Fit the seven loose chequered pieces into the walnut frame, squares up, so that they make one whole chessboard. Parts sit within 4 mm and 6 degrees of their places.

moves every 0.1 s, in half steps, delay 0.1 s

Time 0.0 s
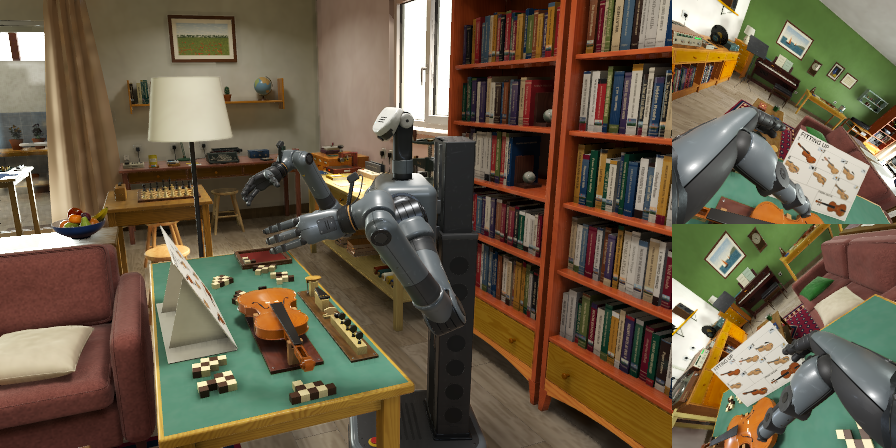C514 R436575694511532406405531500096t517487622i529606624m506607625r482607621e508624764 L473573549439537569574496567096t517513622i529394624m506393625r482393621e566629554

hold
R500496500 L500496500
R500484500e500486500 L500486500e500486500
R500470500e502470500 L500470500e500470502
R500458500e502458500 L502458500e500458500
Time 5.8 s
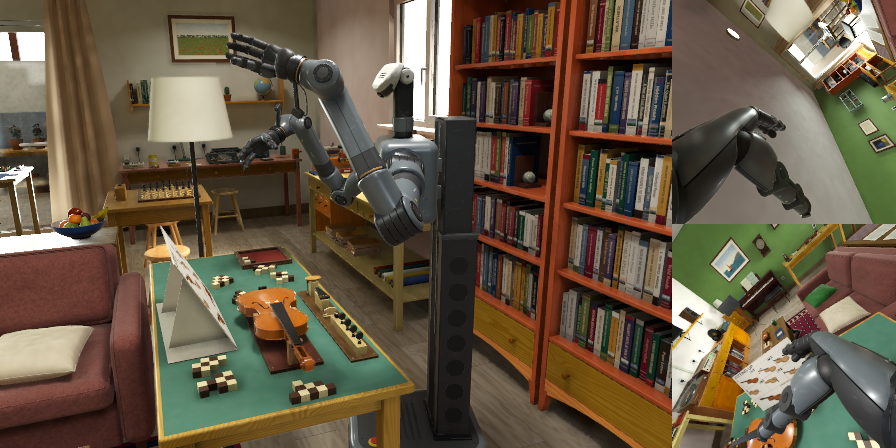C514 R436543694511532406405531500096t517487622i529606624m506607625r482607621e508591764 L445475565407480470525523406096t517513622i529394623m506393625r482393621e536565537

L576534559492516451500e491470496
L583542554487514452500e495466497
L586550547484510452500e495466497
L584554536477508452500e501464496
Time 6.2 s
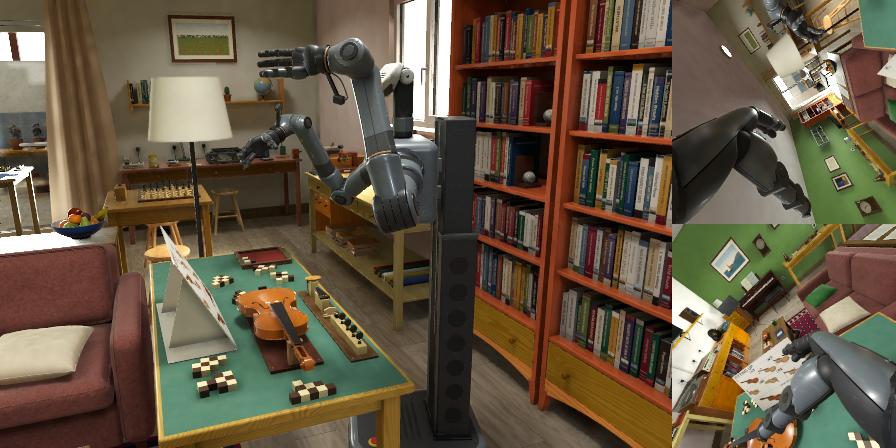C514 R436543694511532406405531500096t517487622i529606624m506607625r482607621e508591764 L462483578403513480521509403096t517513622i529394623m506393625r482393621e534558536

L583558525473508452500e500458498
L573560513472506447500e500456498
Re504498501 L552556497474506439500e504446499
L515544479483504435500e506440501
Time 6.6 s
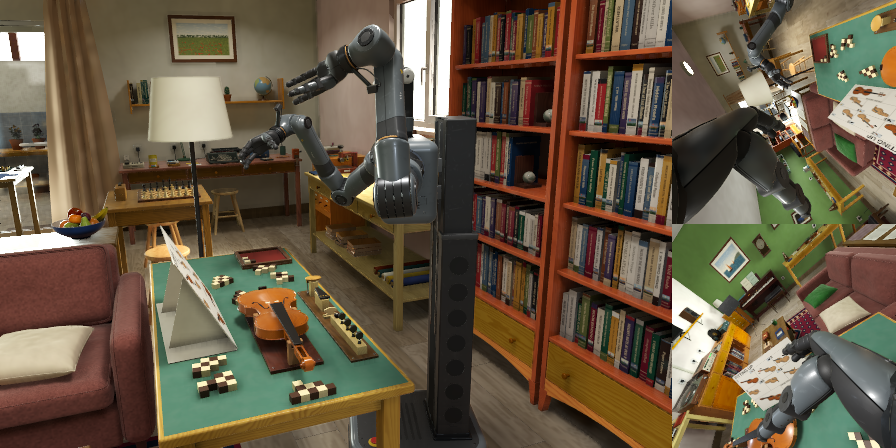C514 R436543694511532406405531500096t517487622i529606624m506607625r482607621e508591764 L479497583412543480514483402096t517513622i529394623m506393625r482393621e534551535

L476532468494502440500e510446502
L450522465504498450500e511448504
L444518464511494459500e511458504
L451520463511490468500e509470504
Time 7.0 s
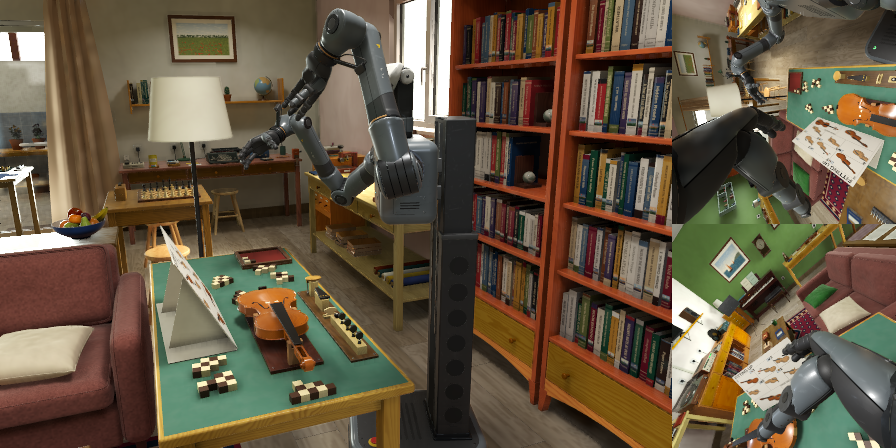C514 R436543694511532406405531500096t517487622i529606624m506607625r482607621e508591764 L475505576437575479505477403096t517513622i529394623m506393625r482393621e535539536

L455520462512488474500e509474504
L459520461511486476500e505476505
L465520460508488479500
L473518464508488483500
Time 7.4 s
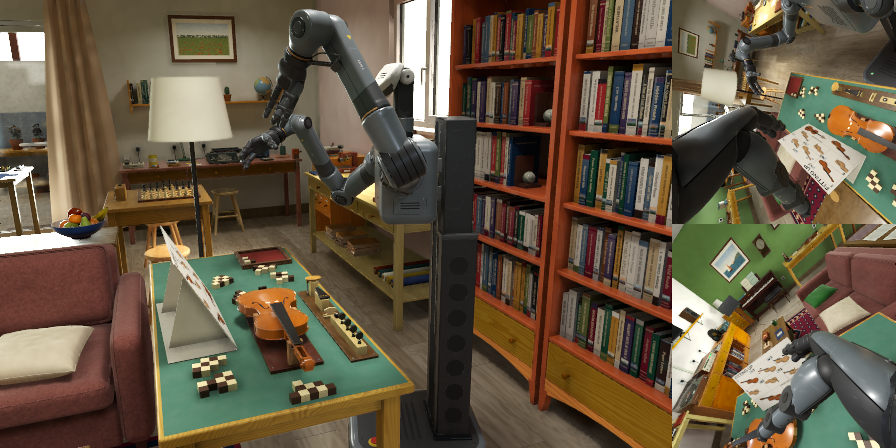C514 R436543694511532406405531500096t517487622i529606624m506607625r482607621e508592764 L466510566457588481510484402096t517513622i529394623m506393625r482393621e537531537

L478516467507488485500
L484514470506490489500
L487512473504492491500
L490510480504492493500
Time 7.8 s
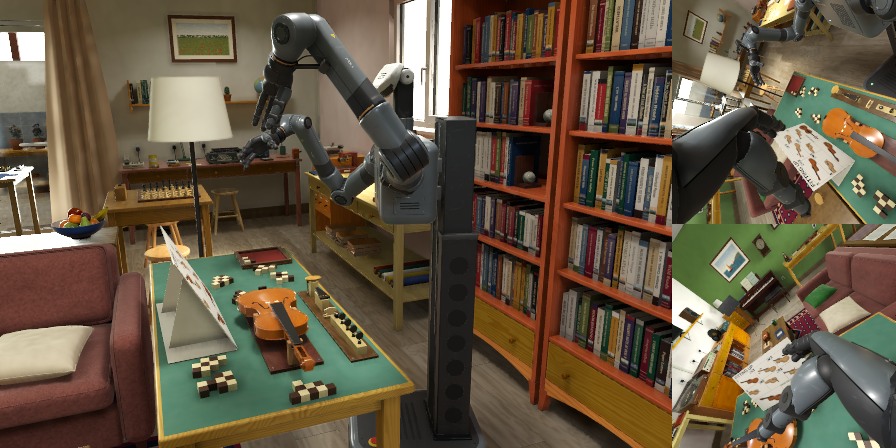C514 R436543694511532406405531500096t517487622i529606624m506607625r482607621e508591764 L462513560466593483516488402096t517513622i529394623m506393625r482393621e538529538

L493506486501494494500
L496504491
L499500496500498500500
hold
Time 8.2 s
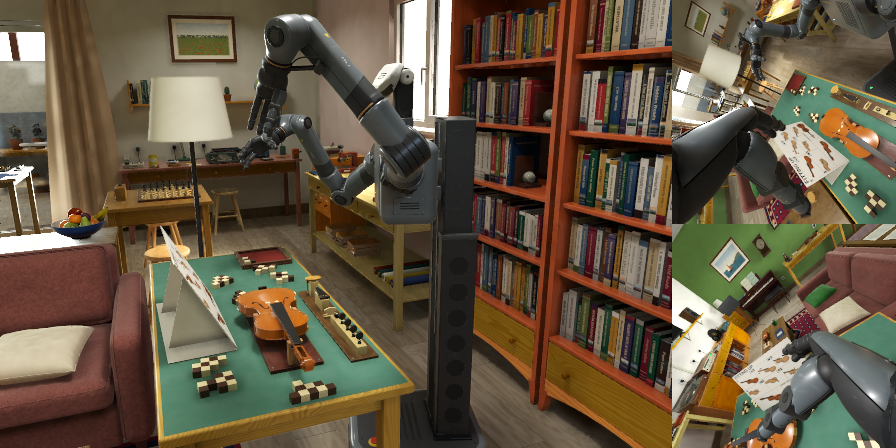C514 R436543694511532406405531500096t517487622i529606624m506607625r482607621e508591764 L461515557471594483519488402096t517513622i529394623m506393625r482393621e539527538

hold
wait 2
Lr501516502
Lr504543493
Lr505561466
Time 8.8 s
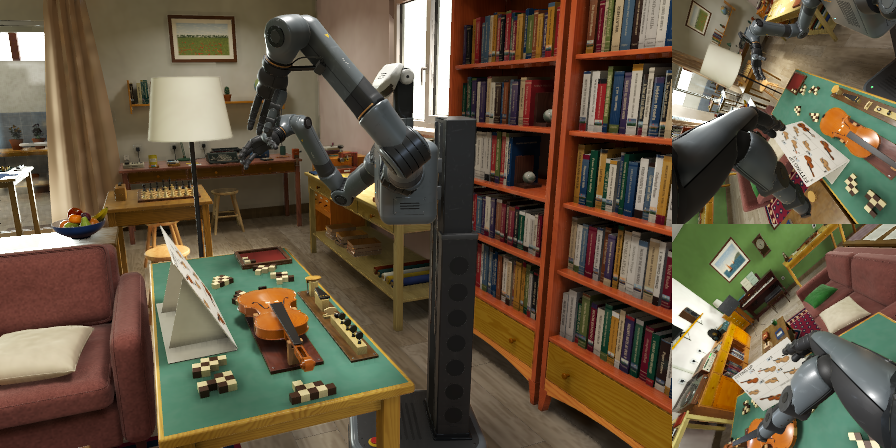C514 R436543694511532406405531500096t517487622i529606624m506607625r482607621e508591764 L461515557470594483519488403096t517513622i529394623m506393625r482397622e539527538

Lr503546449
Lr501521459
hold
Lr500501493
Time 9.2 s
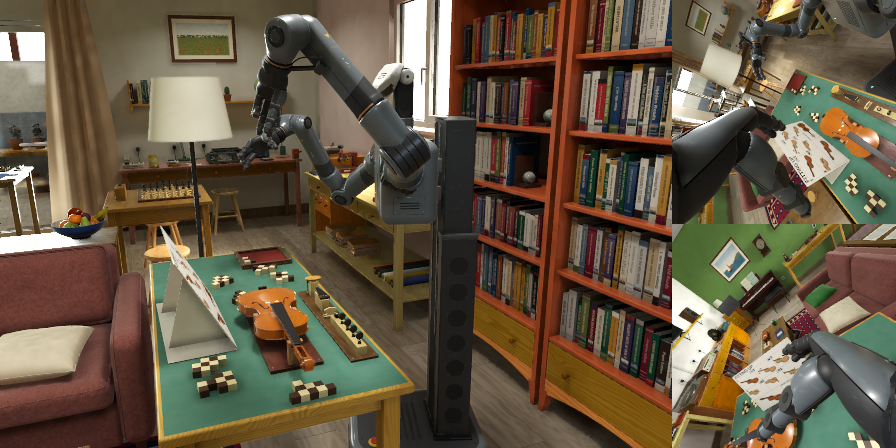C514 R436543694511532406405531500096t517487622i529606624m506607625r482607621e508591764 L461515557470594483519488403096t517513622i529394623m506393625r487460575e539527538

Lt500499501i500501501m500502500r500500495
L496502501500494498500t500493502i499507501m500507500
L487506503503482496500t500489502i499511501m500512500
L474514505503466495500i499514500m500512500
